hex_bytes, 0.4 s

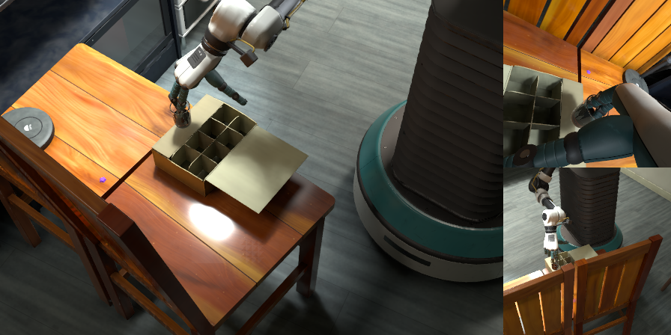R -136 1114 972, 1 100 1, -88 1 -48, 96, tips 86 -26 90, 21 99 126, 2 82 126, -10 40 67, -21 38 63. Camera 1695, -1 82 58, 100 2 0

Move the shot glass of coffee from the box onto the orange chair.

43996A80380080988F000800800800800800800800800800800800800800800800
